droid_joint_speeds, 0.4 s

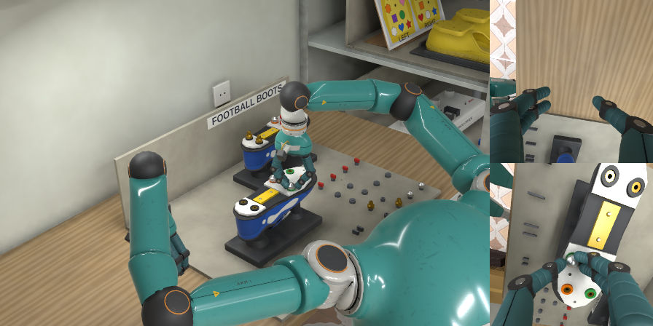R joints 138 37 -70 86 -72 100 -133, 470 49 172, 4 2 -100, 81 59 5, 15, tips 0 -16 145, 12 12 145, -12 20 148. L joints 141 122 -83 114 -68 112 49, 349 458 177, 0 -1 -100, 91 41 0, 62, tips 0 40 145, 12 -39 146, -12 -39 147. Torso joints 332. Base. Camera -741 850 1076, 76 -42 -50, -51 -86 -5

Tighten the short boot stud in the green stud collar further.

[-0.05, -0.01, 0.06, -0.01, -0.01, 0.03, -0.93, 0.87, 0.000, 0.000, 0.000, 0.000, 0.003, 0.000, 0.000, 0.001, -0.002, 0.00, 0.00, 0.00, 0.00, 0.00, 0.00, 0.00, 0.50, 0.000, 0.000, 0.000, 0.000, 0.000, 0.000, 0.000, 0.000, 0.000, 0.000, 0.000, 0.000, 0.000]
